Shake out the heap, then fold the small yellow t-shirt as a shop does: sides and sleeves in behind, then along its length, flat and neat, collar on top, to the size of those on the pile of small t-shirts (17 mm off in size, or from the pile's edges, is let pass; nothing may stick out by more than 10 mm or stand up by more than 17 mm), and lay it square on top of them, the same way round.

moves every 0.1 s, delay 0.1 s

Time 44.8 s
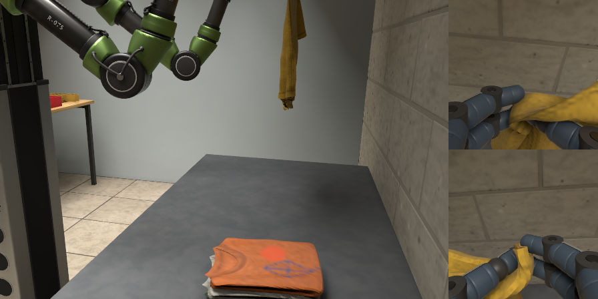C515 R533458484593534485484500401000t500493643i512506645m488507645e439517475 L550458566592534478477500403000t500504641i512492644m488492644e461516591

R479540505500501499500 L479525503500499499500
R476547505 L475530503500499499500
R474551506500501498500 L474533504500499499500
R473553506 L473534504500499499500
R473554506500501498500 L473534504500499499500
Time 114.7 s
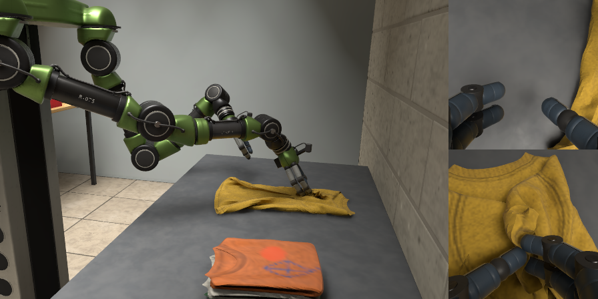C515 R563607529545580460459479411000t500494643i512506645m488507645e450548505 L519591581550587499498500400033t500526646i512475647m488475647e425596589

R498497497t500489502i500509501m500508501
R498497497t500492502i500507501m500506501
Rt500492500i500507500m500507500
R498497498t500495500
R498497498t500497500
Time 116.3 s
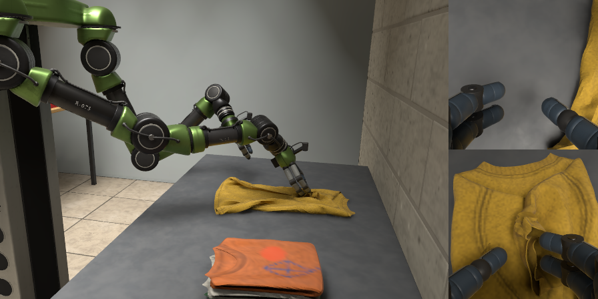C515 R563606534554580474472488405030t500476645i512523646m488523646e446556502 L519591581550587499498500400033t500526646i512475647m488475647e425596589

R498486510506492498500t500496500i500504500m500505500
R498483503506496501500t500496500i500504500
R498479495505498504500t500495500i500505500m500505500
R498477489505499505500
R498476482504500505500t500496500i500504500m500505500
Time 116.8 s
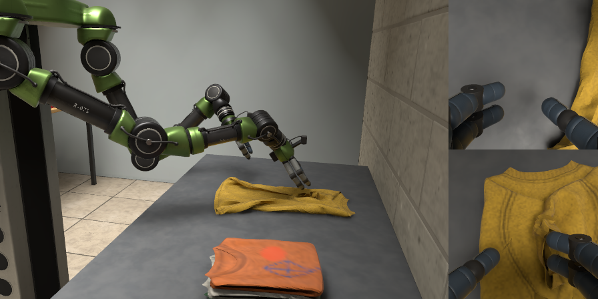C515 R563601537556581486481496402043t500469646i512530646m488530646e445558501 L519591581550587499498500400033t500526646i512475647m488475647e425596589

R498477478504500504500t500496500i500504500m500504500
R498479478503500503500
R498484480503500502500
R498489486
hold
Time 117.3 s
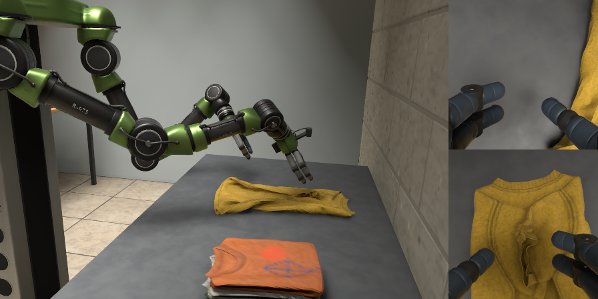C515 R562593530553584490481500402052t500465646i512534646m488534646e447558496 L519591581550587499498500400033t500526646i512475647m488475647e425596589

hold
hold
hold
R499497499 L499497499
R499491499e502489500 L499492499e501493500
R499483499e502481500 L499483499e500484500
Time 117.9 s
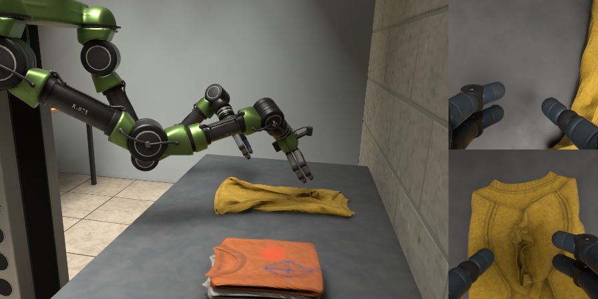C515 R562592529552585490481500402052t500465646i512534646m488534646e447559495 L519591581550587499498500400033t500526646i512475647m488475647e425596589

R499474499e502472500 L499474499e501475500
R498467499e502468500 L499467499e503470500
R498464499e502466500 L498464499e504469500
R498464499e502466500 L499464499e504469500
R498466499e502466500 L499466499e503469500
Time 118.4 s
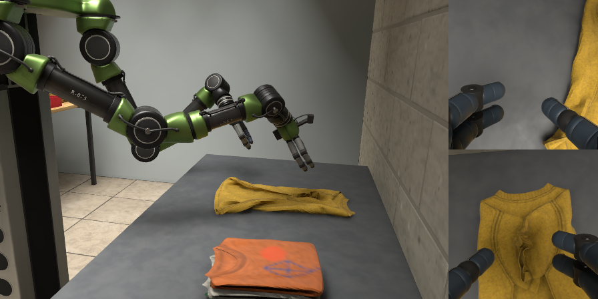C515 R562581529552585490481500402052t500465646i512534646m488534646e447550495 L519580581550587499498500400033t500526646i512475647m488475647e425588589

R498468499e502466500 L499468500e501469500
R498468499e502466500 L499469500e500469500
R498468499e502466500 L498469500e500469500
R499471499500500500500e502467500 L498471499e499470499
R499477499e501470500 L499477499e497473499
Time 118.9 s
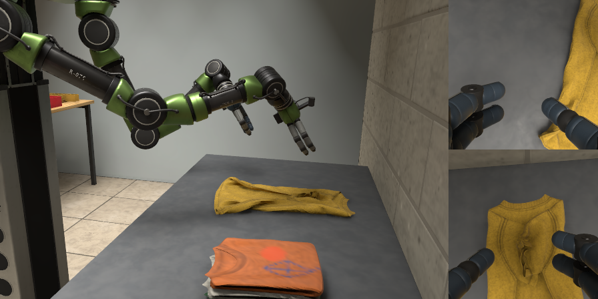C515 R562569529552585490481500402052t500465646i512534646m488534646e447538495 L519568581550587499498500400033t500526646i512475647m488475647e425576589

L499485499
hold
hold
hold
hold
R493499497500500501500 L497500498
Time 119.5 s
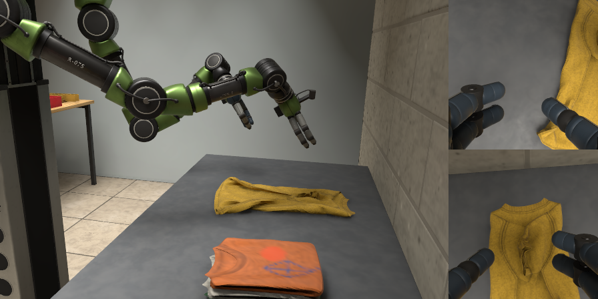C515 R562565529552585490481500402052t500465646i512534646m488534646e447531495 L519564581550587499498500400033t500526646i512475647m488475647e425569589

R487501494500499502500t500501500 L495503496500501501500i500501500m500501500
R478505489500498503500i500499500m500499500 L492507494500502502500
R470507485500497504500i500500501m500500501 L490510492500504502500t500499500
R462511482501496505500t500504499i500497500m500497500 L487514491501505503500
R457513480501495505500t500503500 L486516490501506503500
